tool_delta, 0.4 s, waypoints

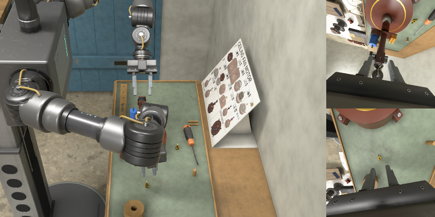R -9 1183 921, -1 100 0, 97 1 22, 29. L -41 1014 1162, 5 65 -76, 100 0 6, 44. Base. Camera 1294, 2 69 73, 100 -4 0

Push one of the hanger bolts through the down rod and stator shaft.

R512499546499500500500 L563498449497530483500 B500500500
